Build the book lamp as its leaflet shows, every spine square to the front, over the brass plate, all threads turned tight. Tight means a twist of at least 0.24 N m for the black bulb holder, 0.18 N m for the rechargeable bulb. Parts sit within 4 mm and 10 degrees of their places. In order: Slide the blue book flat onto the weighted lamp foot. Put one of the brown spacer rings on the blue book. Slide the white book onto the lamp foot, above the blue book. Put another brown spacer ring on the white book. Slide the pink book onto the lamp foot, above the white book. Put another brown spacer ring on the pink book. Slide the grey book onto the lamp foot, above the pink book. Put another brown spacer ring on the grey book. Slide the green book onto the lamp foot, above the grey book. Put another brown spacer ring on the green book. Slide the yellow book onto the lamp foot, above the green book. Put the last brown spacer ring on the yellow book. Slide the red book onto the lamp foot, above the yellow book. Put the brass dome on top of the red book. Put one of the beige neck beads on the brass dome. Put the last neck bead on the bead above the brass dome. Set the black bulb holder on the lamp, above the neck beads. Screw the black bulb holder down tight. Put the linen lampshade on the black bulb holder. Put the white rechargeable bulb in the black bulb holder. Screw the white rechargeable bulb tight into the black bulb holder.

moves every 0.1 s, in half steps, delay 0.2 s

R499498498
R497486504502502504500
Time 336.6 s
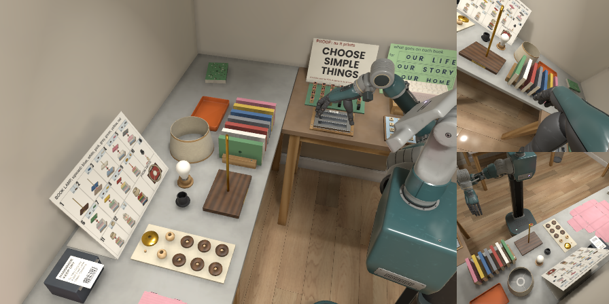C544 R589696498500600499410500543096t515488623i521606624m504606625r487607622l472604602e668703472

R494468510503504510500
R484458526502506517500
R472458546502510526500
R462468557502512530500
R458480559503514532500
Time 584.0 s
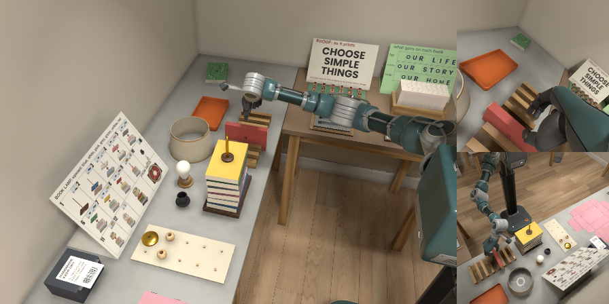C544 R513718532496600499518502598026t515526624i523567625m506568625r490540566l478539559e591681484

R501500497502512495500
R504500498501506497500
hold
hold
R501516497
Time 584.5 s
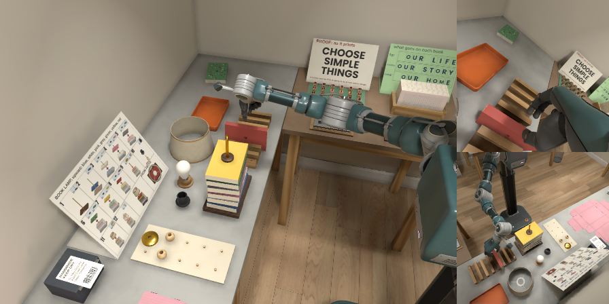C544 R513718532500600500528500596026t515526624i523567625m506568625r490540566l478539559e586679482

R503536496e498508496
R503546496500502500500
R504542498
R503538496
R503532496
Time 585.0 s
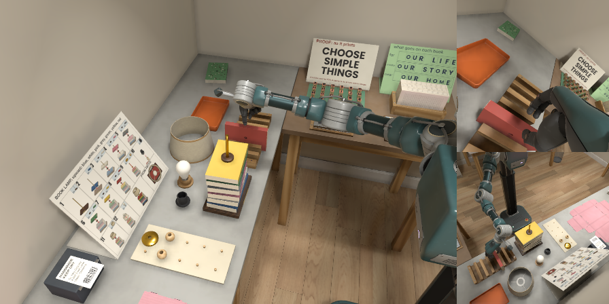C544 R513727532500600500528500596026t515526624i523567625m506568625r490540566l478539559e586682481

R503528496
R503524496
R503514496
hold
hold
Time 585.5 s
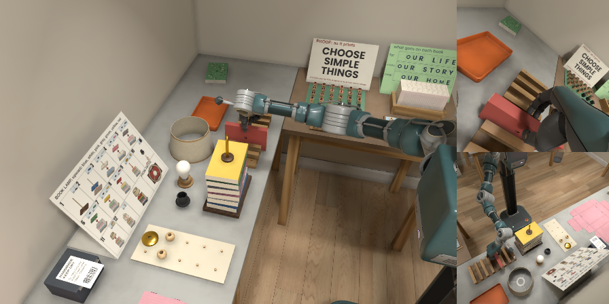C544 R514734532500600500528500596026t515526624i523567625m506568625r490540566l478539559e586684479

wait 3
R502496499
hold
R503496496
hold
hold
Rt500504500i500498500m500498500
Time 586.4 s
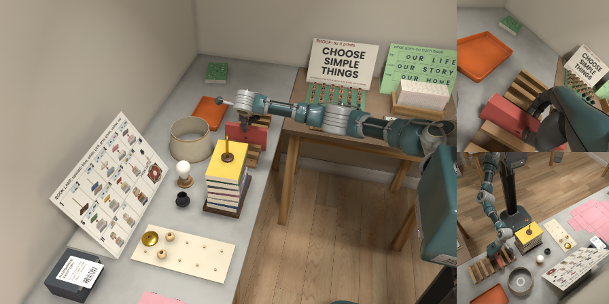C544 R513734532500600500528500596026t515526624i523567625m506568625r490540566l478539559e586685479

Rt500506500i500496500m500492500
R501500497t500506500m500496500
Rt500505500i500496500m500496500
Rt500500499i500496500m500501500
Rt501507498i500498499m500497499
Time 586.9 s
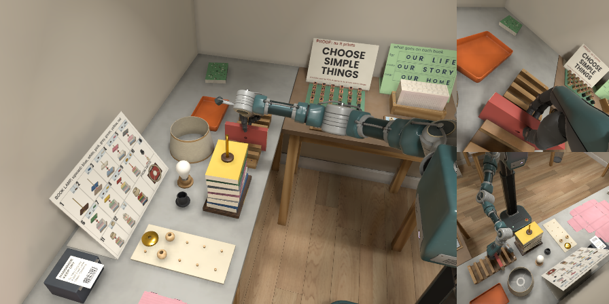C544 R513734532500600500528500596019t515530625i523564625m506563625r490540566l478539559e586685479

Rt502521493i499493497m500491496r500500497l501500498
Rt504533487i498487495m499486494
Rt505535484i498484494m499483492r500500497l501500497
Rr500500497
Rt505533485r500500497l501500498
R503500496r500500497l500500498
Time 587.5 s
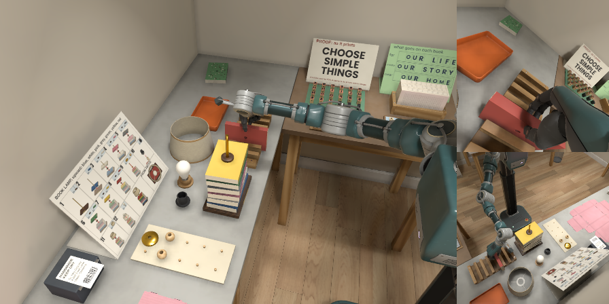C544 R513734532500600500528500596015t515533624i524563625m506563625r490540562l479539556e586685479

Rr500500497l500500498
hold
Rt504533485r500501497l500501498
R502494499
R504474498
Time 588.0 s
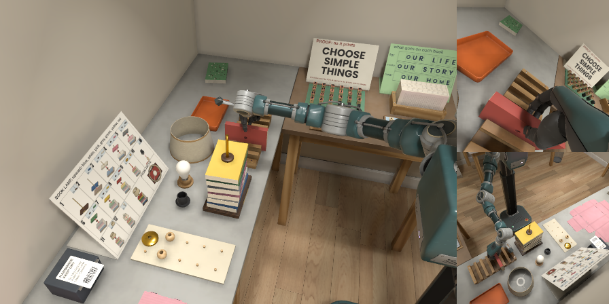C544 R513734532500600500528500596015t515533624i524563625m506563625r491540558l479540553e586685479

R503446496r499501499l500501499
R503414496
R503398496
R503392496r500502499l500501499
R503398496e489452510
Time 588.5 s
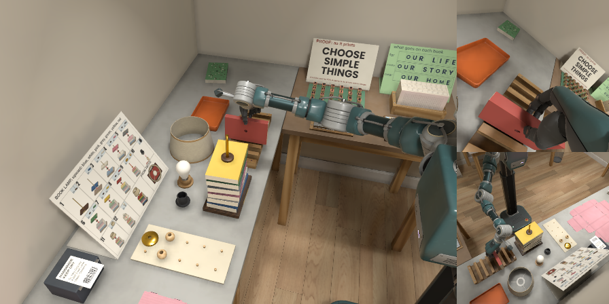C544 R514719532500600500528500596015t515533624i524563625m506563625r490541557l478541551e587680482

R502420499493506504500
R504444500483514506500
R504470500475520508500
R504482500473522509500
R506490499473524514500
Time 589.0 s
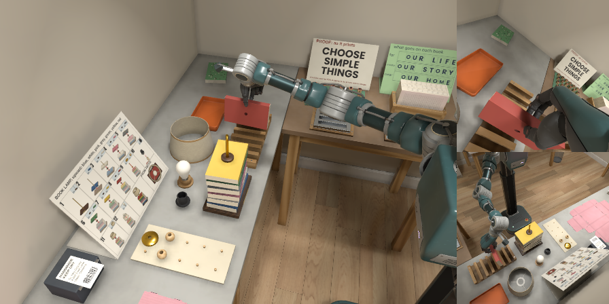C544 R514702532495599489536511592015t515533624i524563625m506563625r490543556l478542551e583669482

R509490500474524515500
R509492500474524515500
R510492497472524516500
R510492497473524518500
R513492498476524519500
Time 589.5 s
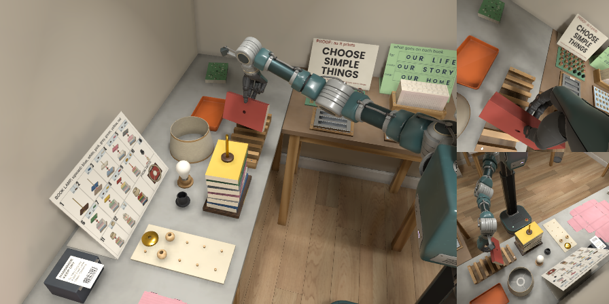C544 R514700532478592468552538577015t515533624i524563625m506563625r490543556l478542551e580663481

R513492495477524521500
R517496494477524521500
R517496494478524522500
R517496494480524523500
R516496492480524523500
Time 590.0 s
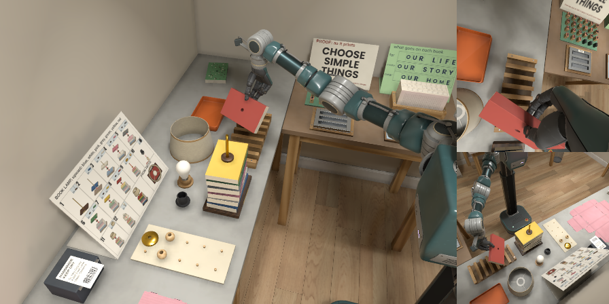C544 R516698532454578457557563554015t515533624i524563625m506563625r490543556l478542551e586666485

R517498489480524523500
R519498488481524525500
R521498489482524527500e553550511
R522498491485524528500
R524498490486524530500
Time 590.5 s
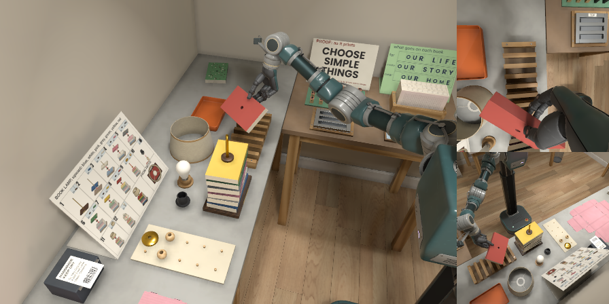C544 R518698530432560458551580532015t515533624i524563625m506563625r490543556l478542551e594676488

R523496488486524530500i497483494
R525496487488524529500
R529494486490524530500
R532494484490524530500
R538488486493526530500
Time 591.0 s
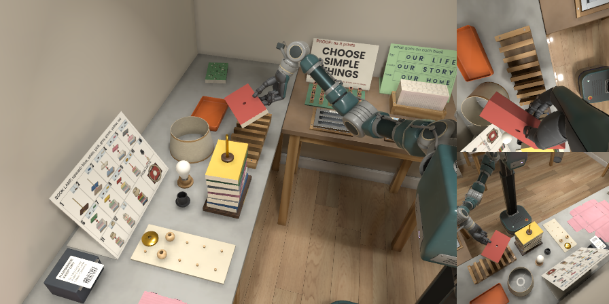C544 R524697528410533472531594510015t515533624i524563625m506563625r490543556l478542551e612695487

R543480487495526530500
R554462491497526529500
R563446495497524529500
R564430502498518523500
R557422507498514514500
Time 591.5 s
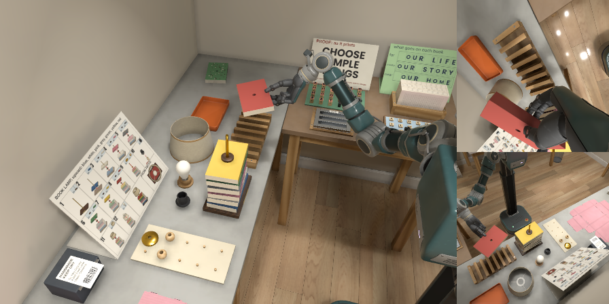C544 R536688528400507494507600501015t515533624i524563625m506563625r490543556l478542551e623709479

R544432511499508507500
R530452512500504504500
R517474507501502502500
hold
R503496496501500502500
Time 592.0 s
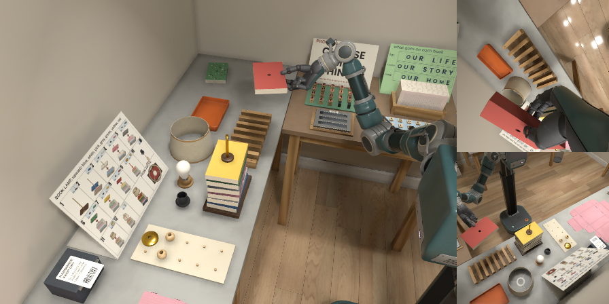C544 R546674531400500501500600500015t515533624i524563625m506563625r490543556l478542551e626707481

hold
B500501500
B502504498
B505511496
B508521493
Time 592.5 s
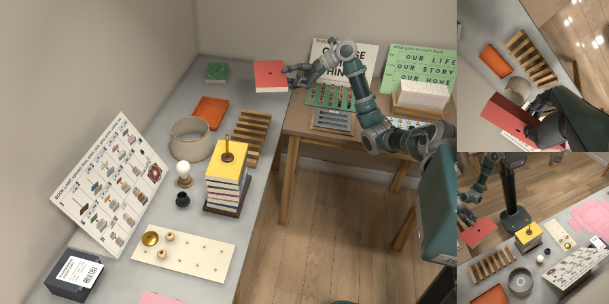C544 R546674531400500502500600500015t515533624i524563625m506563625r490543556l478542551e626707481

B511530491
R498496492 B515537488
B518544485
B521550482
B523555481
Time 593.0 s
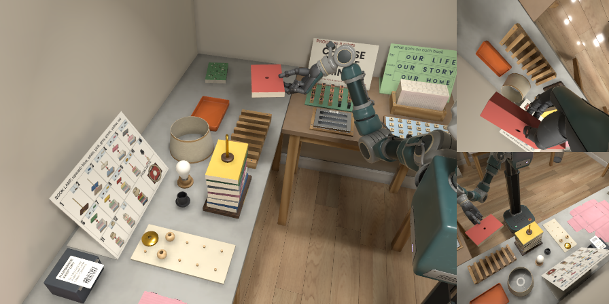C544 R541674520400500505500600500015t515533624i524563625m506563625r490543556l478542551e619707468

B524559480
B526563478
B527566477
B528568477
B528568477
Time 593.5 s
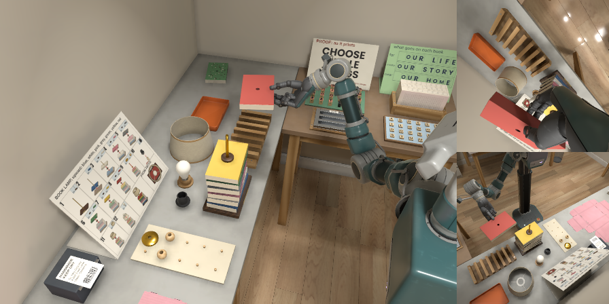C544 R531674501401500513500600500015t515533624i524563625m506563625r490543556l478542551e605707442

B528566477
B527564477
B525562479
B523558480
B521553482
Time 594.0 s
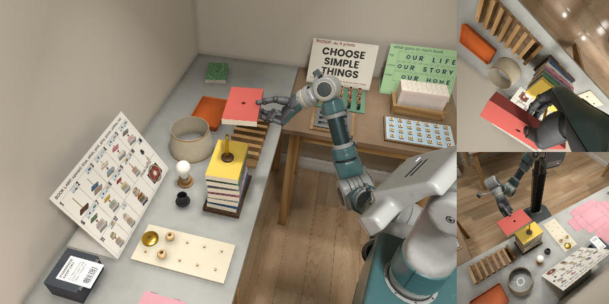C544 R518674481402500521500600500015t515533624i524563625m506563625r490543556l478542551e587707416

B519547484
B517540486
B514533488
B510525491
B506517494
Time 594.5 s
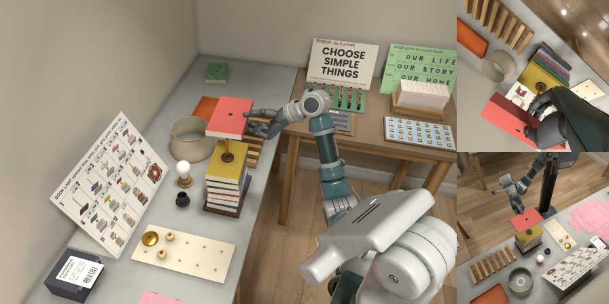C544 R509674467404500527500600500015t515533624i524563625m506563625r490543556l478542551e573707399

B503508498
hold
hold
Rt504532486i497482493
hold
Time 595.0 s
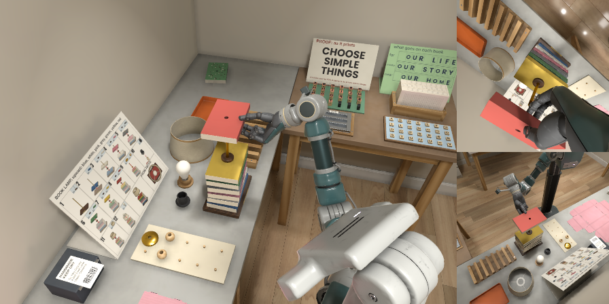C544 R507674465404500528500600500015t515533624i524563625m506563625r490543556l478542551e571707396

hold
hold
hold
R503492496
R504488494
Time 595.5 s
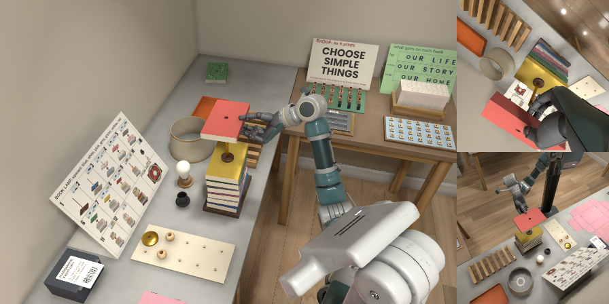C544 R507674465404500528500600500015t515533624i523563625m506563625r490543556l478542551e571707396

hold
hold
R501498497
hold
R501500497
R503514496500500504500
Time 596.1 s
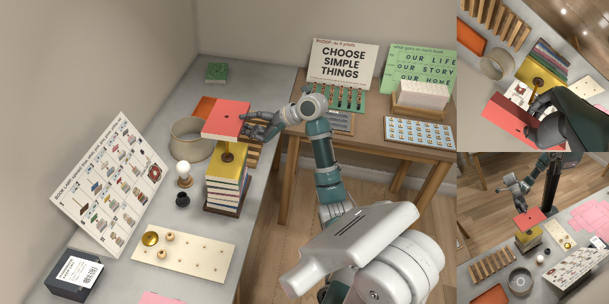C544 R507673465404500528500600500015t515533624i523563625m506562625r490543556l478542551e571706396

R504532496502502508500
R506546495502502513500
R506548495502502513500
R504542496501500511500
R503532496502500508500
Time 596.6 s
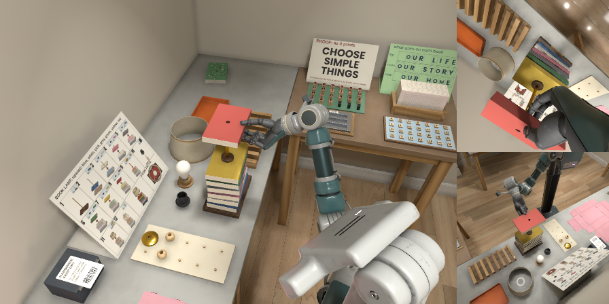C544 R508681464404493529493600501015t515533624i523563625m506562625r490543556l478542551e570714390

R500520496
R496510496
R493504495
R493504495
R494502496
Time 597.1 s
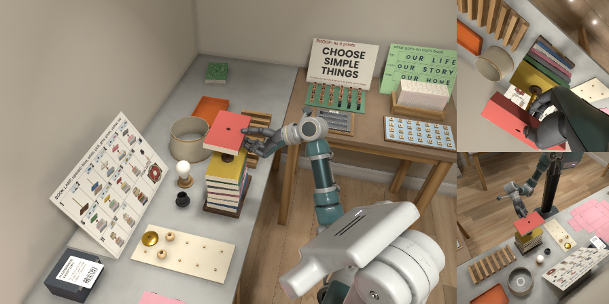C544 R508687464405490529489599501015t515533624i523563625m506562625r490543556l478542551e569718386

R496502497
R499502498500500496500
R501502497500500491500t503532486i498483493
R503500496501502493500
hold
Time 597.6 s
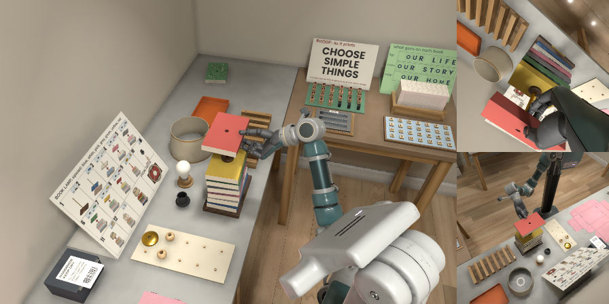C544 R507688464404493529493600501015t515533624i523563625m506562625r490543556l478542551e569717386

hold
hold
R501500497500498500500t501517494i499491497m500491496
Rt501500500i500499500m500499500
R501502497501500497500t500499500i500501500m500501500
R500504496499500494500t500499500i500502500m500502500
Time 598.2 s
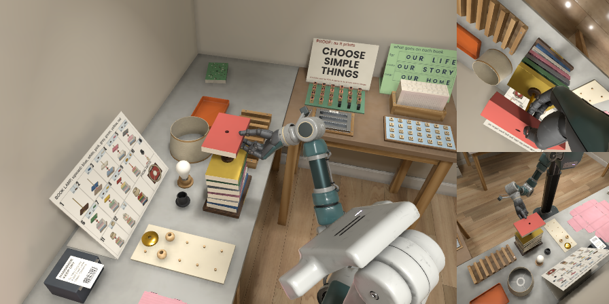C544 R507689464404494529495600501016t514532624i523562625m506562625r490543556l478542551e570717386

R500508496496500488500t500500499i500502500m500502500
R501510497496500484500t500499499i500502500m500503500
R499512498495500482500t500491500i500510500m500509500r500498504l500499503
R496514497495500482500t500489500i500515500m500513500r500499504
R495516498495500482500i501514500r500498507l501498506
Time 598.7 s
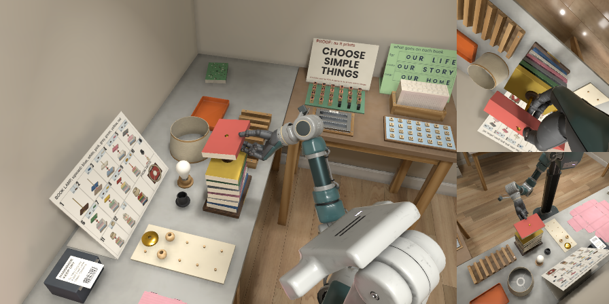C544 R507692464404504529504600499023t515529624i523567625m506567625r490543556l478542551e572715389

R496518497495500482500i501506500m500506500l500499503
R497522499496500488500i501499500r500500503l500500503
R499526498i500496500m501500500r500500502l500500502
R501530497m500498500r500500502
R503524496i500497500m500497500
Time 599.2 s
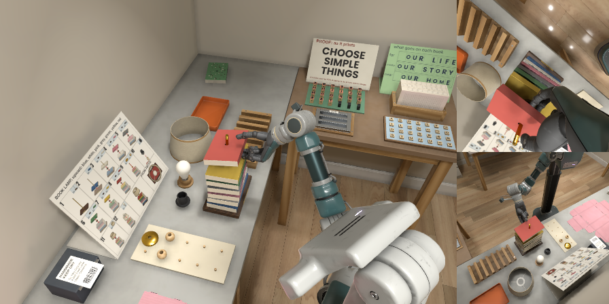C544 R506698464406518528517598495047t515518624i524581625m506580625r490541564l478540557e573713390

R501514497i500497500m500496500r500500501l501500501
R500504496i500498500
Ri500499500m500497500
Ri500501500l500499501
Rt500496500i500505500m500503500
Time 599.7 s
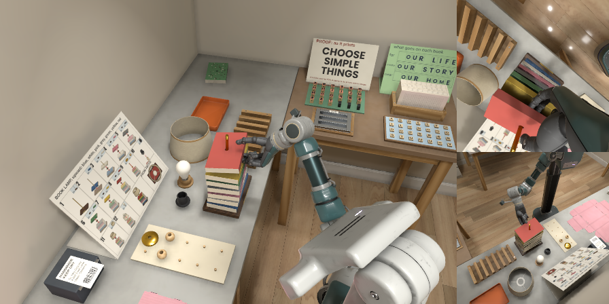C544 R506702464406518528517598495044t515518624i524578625m506577625r490541566l479540559e573715388

R501498493t500490500i500510500m500510500
R502498490i500508500m500512499
R506504490m500509499
R512510492m500503499
R518512491m500501500
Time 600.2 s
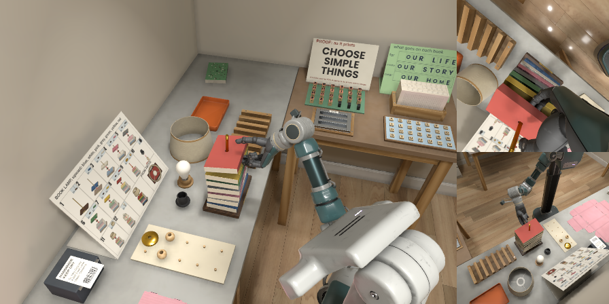C544 R506702463406518528517598495063t515509624i524587625m506588625r490541566l479539560e573715388

R523508488i500499500
R534496483
R543486478502498499500i500499500m500498500
R542472477508490498500
R534464478517482498500m500497500
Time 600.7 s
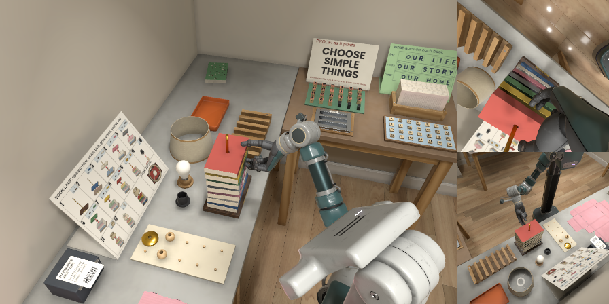C544 R513704461406518528517598495064t515508624i524587625m507589625r490541566l479539560e577717384

R517456480523476497500
R503452479524472495500e539470516
R487448475526470494500e547460521
R479448472526470494500e533464521
R469450469526470494500
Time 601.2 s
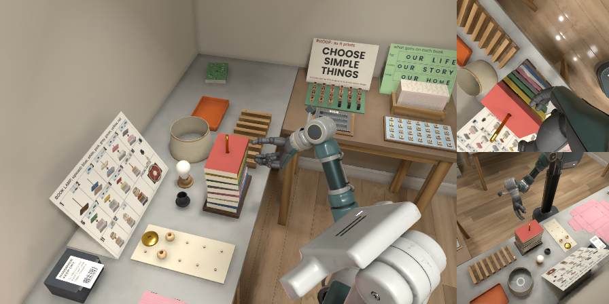C544 R518694455402517513519597515063t515508624i524586625m506586625r490541566l479539560e586712387

R461450466528470493500
R453454465528472493500
R451460464528472493500
R446466464528472493500
R442472464528472493500
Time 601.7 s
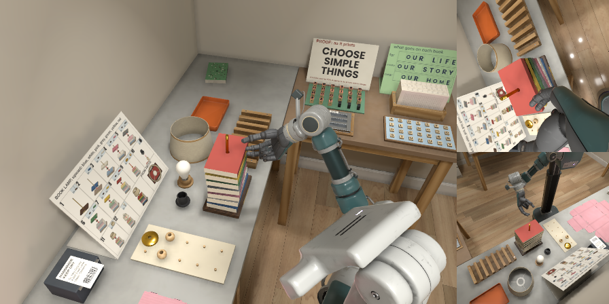C544 R509682448403522494518590540063t515508624i524586625m506586625r490541566l479539560e587706392

R437478464527474491500
R435484465527474491500
R434492466529474490500
R432498467529472490500
R430506468527472491500
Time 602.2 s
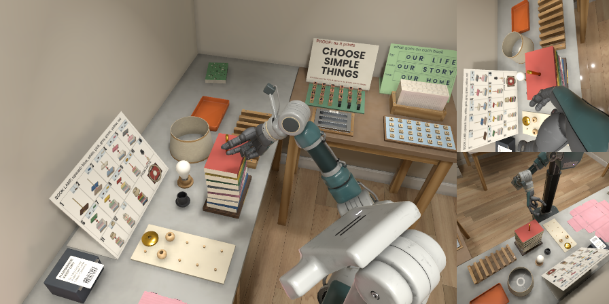C544 R492676438409535476511574567063t515508624i524586625m506586625r490541566l479539560e584697400

R431512470526474489500
R431520470528474488500e453500513
R430524473528474488500e446506509
R430530473526474489500e447506506
R433534473526476489500
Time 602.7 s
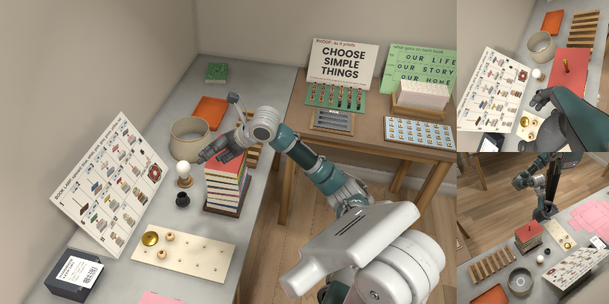C544 R474680430422552466499554584063t515508624i524586625m506586625r490541566l479539560e573693404

R436540476527474486500
R437544478527474486500
R440550479527474486500
R440554479527474486500
R443556480526474485500
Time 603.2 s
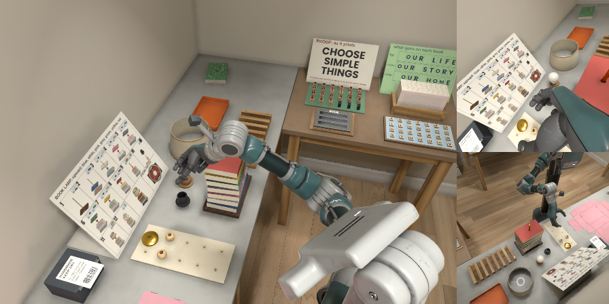C544 R458690425436567463484536592063t515508624i524586625m506586625r490541566l479539560e563694405

R446556482524476486500
R449560483524476486500
R452562484525474487500
R457562486526472485500
R460562487526474485500
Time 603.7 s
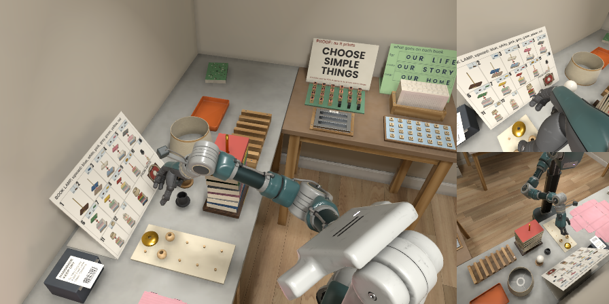C544 R443708420456584468464517592063t515508624i524586625m506586625r490541566l479539560e549697403

R463560489524474486500
R465560489523474484500
R470558490523474484500
R475556490523472484500
R479554490522472482500
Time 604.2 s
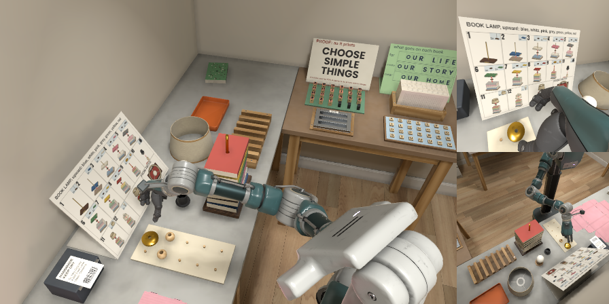C544 R433725418476595479443504582063t515508624i524586625m506586625r490541566l479539560e540698400

R483552493521472483500
R485544492520474486500
R490538494518476487500
R495528494514480488500
R498520496512486492500
